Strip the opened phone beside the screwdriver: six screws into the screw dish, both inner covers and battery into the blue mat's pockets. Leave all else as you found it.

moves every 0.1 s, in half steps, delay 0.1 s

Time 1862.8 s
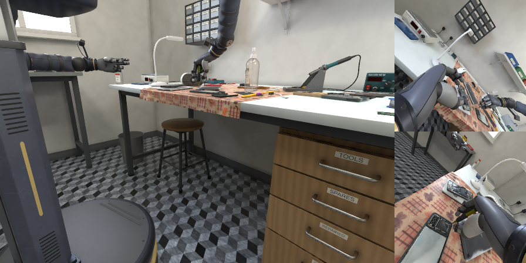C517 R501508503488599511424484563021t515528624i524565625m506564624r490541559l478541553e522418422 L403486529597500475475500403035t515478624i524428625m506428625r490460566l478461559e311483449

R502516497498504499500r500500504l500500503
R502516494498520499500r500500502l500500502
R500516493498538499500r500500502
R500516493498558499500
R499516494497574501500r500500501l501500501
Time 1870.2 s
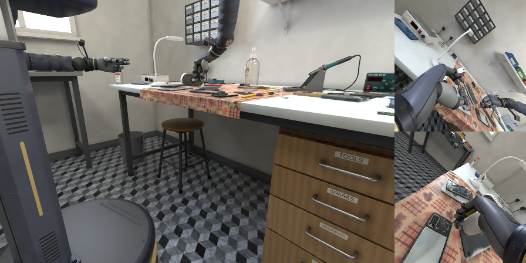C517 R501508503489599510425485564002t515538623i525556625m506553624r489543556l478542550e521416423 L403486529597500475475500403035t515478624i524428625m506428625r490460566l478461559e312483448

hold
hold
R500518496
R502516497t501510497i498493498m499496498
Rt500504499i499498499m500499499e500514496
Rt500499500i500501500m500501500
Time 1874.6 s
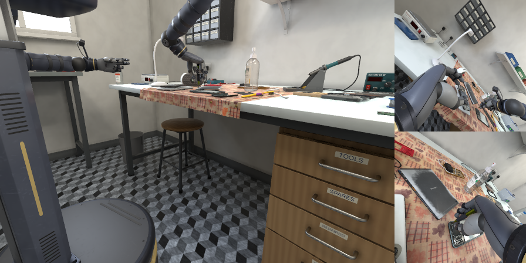C517 R500508503515599504596484521009t515535625i524558626m506560626r490540566l479539559e510429437 L403486529597500475475500403035t515478624i524428625m506428625r490460566l478461559e312483448

Rt501507497i499496498m500498498r500500499l500500499
R500518496t501514495i498493497m499495497r500500497l500500497
R502520497t502517493i498490496m499493496
R502520497496496502500t502517493r500500497
R502520497496490502500t502517493i498490496m500494497r500500497l501501498
R503520495497484501500m500494498l501501498
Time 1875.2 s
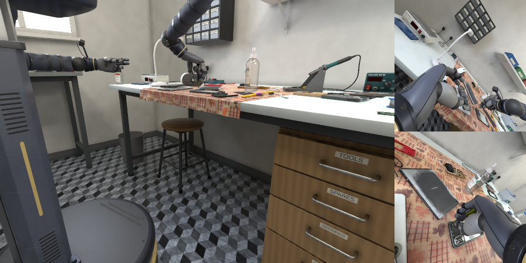C517 R499508503515599504596485524003t515538623i524557625m505556623r490540563l479539557e510429437 L403486529597500475475500403035t515478624i524428625m506428625r490460566l478461559e312483448

R503518495497480501500r500500497l501501498
R502518494499478502500m500495498r500500497l500500498
R503520495499474502500
R504520493497468501500r500501497l500500498e517488480
R503518492497464501500
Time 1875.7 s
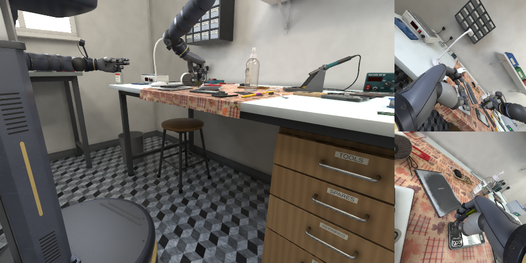C517 R500508503514599507589484543003t515538623i524556625m506556623r490540559l479540553e514427433 L403486529597500475475500403035t515478624i524428625m506428625r490460566l478461559e312483448

R504520493497464501500
R504520493496462502500r499501499l500501499
R504518493496460502500
R504520493497460501500e517488473
R504520493499460502500r500501499l500501499
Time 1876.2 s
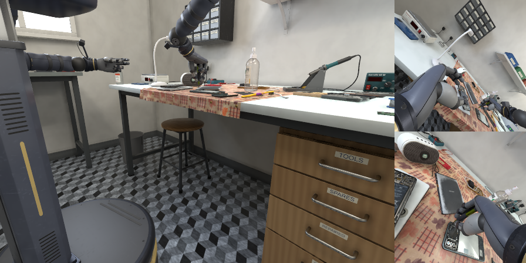C517 R500508502511599511568485572003t515538623i524556625m506556623r490542557l478541552e520423425 L403486529597500475475500403035t515478624i524428625m506428625r490460566l478461559e312483448

R504520493499460502500
R506520494497460501500
R506520494497460501500
R505520496497460501500e513504468
R505520496497460501500e510506473
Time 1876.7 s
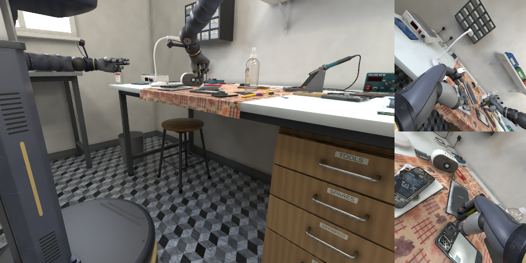C517 R500508502506599514536484592003t515538623i524556625m506556623r490543556l478542551e524419417 L403486529597500475475500403035t515478624i524428625m506428625r490460566l478461559e312483448

R506520494497460501500
R505520496497460501500
R505520496497460501500
R507520497497460501500
R507520497497460501500
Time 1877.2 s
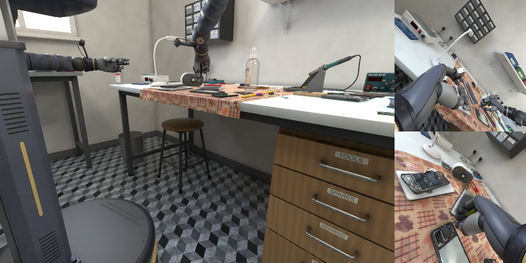C517 R500508502501599515499485599003t515538623i524556625m506556623r490543556l478542551e526416413 L403486529597500475475500403035t515478624i524428625m506428625r490460566l478461559e312483448

R505520496497460501500
R505520496499462502500t501517493r500501500
R506520499497462501500
R506520499498460499500
R504520498498460499500t503517494m500495498e493510519
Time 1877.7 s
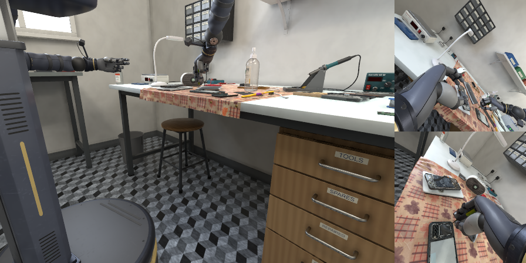C517 R501508502495599514464485592003t515538623i524556625m506556623r490543556l478542551e524410417 L403486529597500475475500403035t515478624i524428625m506428625r490460566l478461559e312483448

R504518498497462501500e494518517
R506518499497464501500e493524515 Le497500501
R503520499498466499500e494528510
R503520499498470499500e494530510
R503520499497476501500e495534508
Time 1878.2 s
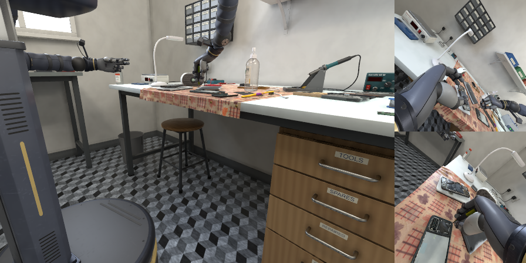C517 R501508502491599512435485575003t515538624i524556625m506555624r490543556l478542551e523412421 L403486529597500475475500403035t515478624i524428625m506428625r490460566l478461559e311483449

R503520499497480501500e495530504
R501520498498482499500e495526504
R501520498500486500500
hold
R501520498498498499500
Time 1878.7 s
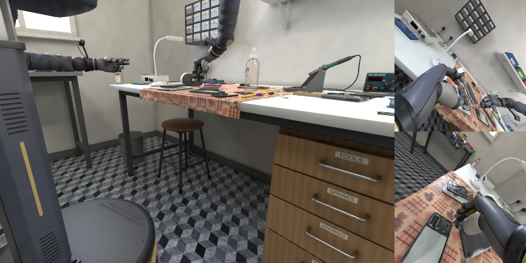C517 R501508502489599511424485563003t515538624i524556625m506555624r490543556l478542551e522417422 L403486529597500475475500403035t515478624i524428625m506428625r490460566l478461559e312483449

hold
hold
R501518498
R501516498t502513495i498493497m500496498
Rt500505498i499498499m500499499e500512496
Rt500499500i500501500m500501500
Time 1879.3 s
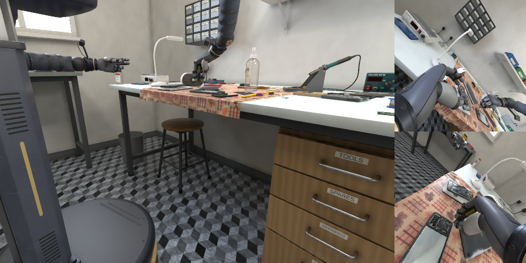C517 R501508502489599510424485563003t515538624i524557625m506555624r490543556l478542551e522417423 L403486529597500475475500403035t515478624i524428625m506428625r490460566l478461559e312483448

Rt500498500i500502500m500502500
Rt500497500i500503500m500503500
Rt500496500i500504500m500505500
Rt500493500i500507500m500508501r500498503l500498503
Rr500499503l500499503
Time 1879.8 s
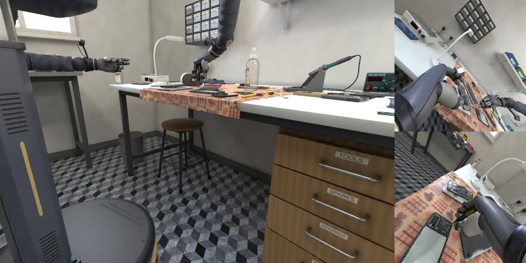C517 R501508503489599510424485563012t515533624i524561625m506560624r490543556l478542551e522418422 L403486529597500475475500403035t515478624i524428625m506428625r490460566l478461559e311483449

Rr500498507l501498506
Ri500501500r500499504l500499504
R502516497498502499500l500500503
R500516496498518499500r500500502l500500502
R500516496498538499500
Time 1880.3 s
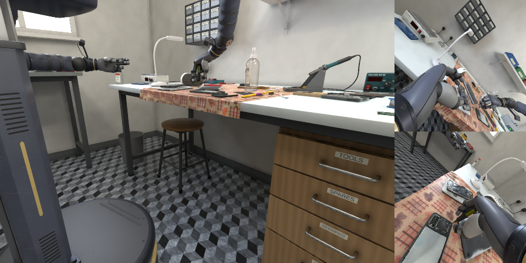C517 R501508503490599511426485565022t515528624i524566625m506565625r490541562l478540557e522418422 L403486529597500475475500403035t515478624i524428625m506428625r490460566l478461559e311483449

R500516493497560501500r500500502
R499516494499576502500r500500502l501500501
R499516494500582500500
R496516495498582499500
R496516495498582499500r500499501l500499501e495504511
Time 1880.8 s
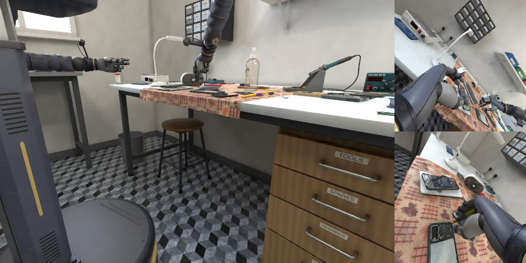C517 R501508502497599515479485597023t515528624i524566625m506565625r490541565l479540559e525411417 L403486529597500475475500403035t515478624i524428625m506428625r490460566l478461559e311483449

R498516496498584499500e500540500
R499516494497584501500e498570499
R497516493497582501500e489570514
R497516493497584501500e474556540
R497516498497584501500e462544559
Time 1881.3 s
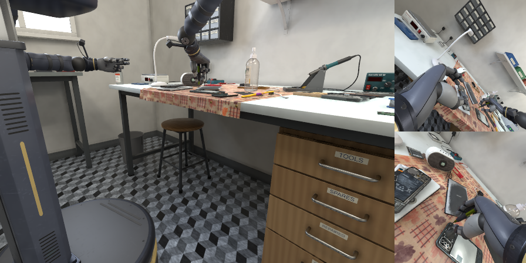C517 R500508502508599513553485583023t515528624i524566625m506565625r490540566l479539560e523419419 L403486529597500475475500403035t515478624i524428625m506428625r490460566l478461559e311483449

R497516501497584501500e456538564
R497516501497580501500
R497516498497566501500
R497516498497550501500
R499516497497528501500
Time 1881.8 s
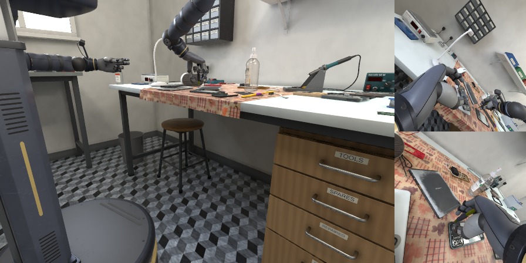C517 R500508503514599505594485529023t515528624i524566625m506565625r490540566l479539560e513429433 L403486529597500475475500403035t515478624i524428625m506428625r490460566l478461559e311483449

R499516497497510501500
hold
hold
R502516497
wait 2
R500516496
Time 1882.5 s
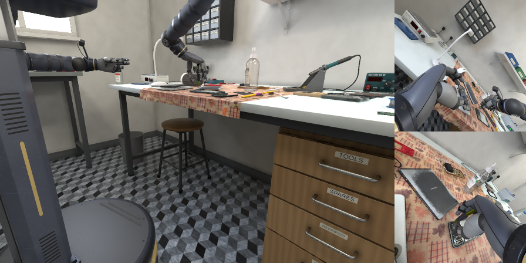C517 R499508503515599504596485521023t515528624i524566625m506565625r490540566l479539560e510431436 L403486529597500475475500403035t515478624i524428625m506428625r490460566l478461559e311483449

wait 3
R502516497t500503500i500496500m501497500
Rt500504500
Ri500495500m500496500
Rt500503500i500495500m500496500
Rt500503500i500495500
Ri500495500m500496501
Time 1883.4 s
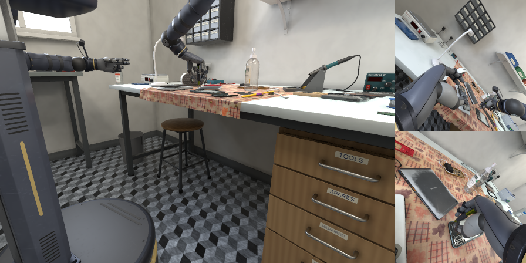C517 R500508503515599504596485521014t515532624i524560625m506561625r490540566l479539560e510431436 L403486529597500475475500403035t515478624i524428625m506428625r490460566l478461559e311483449

Rt500503501i500499500m500496501
R500516496t500503500
Rt500504500
Rt500504498i499495499m500497498
Rt501511496i498491498m499494497r500500497l501501498
Rt502517493i498488496m499491495
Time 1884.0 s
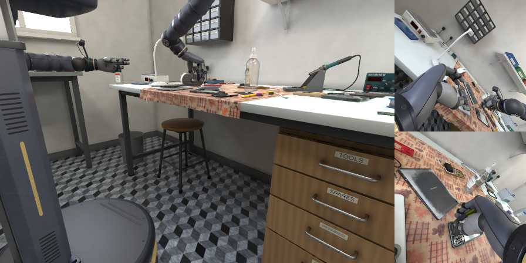C517 R500508503515599504596485521006t515536624i524558626m506557626r490540566l479539560e510431436 L403486529597500475475500403035t515478624i524428625m506428625r490460566l478461559e311483449

Rr500500497l501500497
R500518496t502517493i497489495m500492496r500500497l500500497
R499520497i497489496r500500497
R499520497497496501500m500494498r500500497l500500498
R500520496496490502500r500500497l501501498
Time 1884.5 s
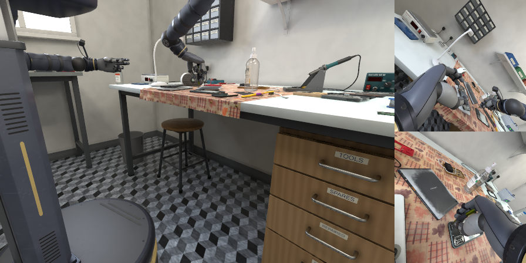C517 R500508503515599504596485521002t515538623i524556625m506553624r490540561l479540556e510431436 L403486529597500475475500403035t515478624i524428625m506428625r490460566l478461559e311483449

R500520496498484503500e508496491
R500520496499480502500t502516494m500495497r500501498l500501498e510494488
R500520496499476502500t502514495m500495498r499501498l500500498e513498484
R500520496496472502500i497490496m500496498l500500498e516494482
R502520494496470502500t502513495r499501499l500501498
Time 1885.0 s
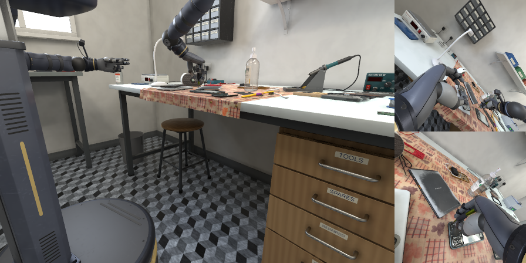C517 R500508503515599506592484536002t515538623i524556626m506554624r490540558l479541553e513428433 L403486529597500475475500403035t515478624i524428625m506428625r490460566l478461559e312483448

R500520493498466503500t501512496m500497498
R502520494499462502500m500497499r500502499
R502520494497460501500t501513496
R502520494496460502500t502515495i498489496m500496499e518488471
R502520494496460502500m500496498e518486471
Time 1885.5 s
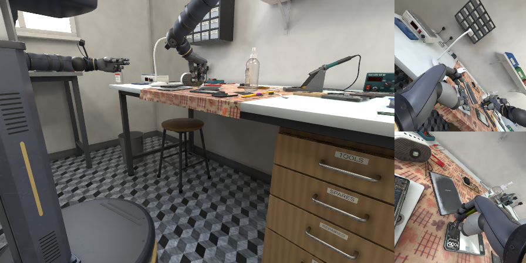C517 R500508502513599510575484564003t515537624i524556626m506554625r490542556l478542551e519425426 L403486529597500475475500403035t515478624i524428625m506428625r490460566l478461559e311483449

R503520492497460501500t502513495i498490496e518492469
R503520492499460502500t502512496m500497499e516490472
R502520494498460503500t501511496e513488475
R503520495496460502500m500498499e513496473
R503520495497460501500i498491497e511496476
